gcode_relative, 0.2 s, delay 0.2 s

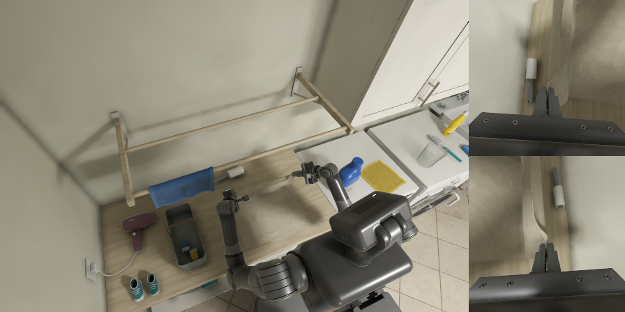R 572 -175 200, 58 44 -69, 77 0 64, 2. L 572 179 198, 58 -44 -69, -77 0 -64, 2. Camera -26 418 1360, 57 -23 -79, -37 -93 0

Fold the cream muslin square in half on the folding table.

T1 G91 G1 X-27.3 Y0.5 Z-26.8 A-0.3 B3.2 C-0.1 S0.0
T2 G91 G1 X-27.3 Y0.8 Z-26.7 A-0.2 B3.3 C0.2 S0.0
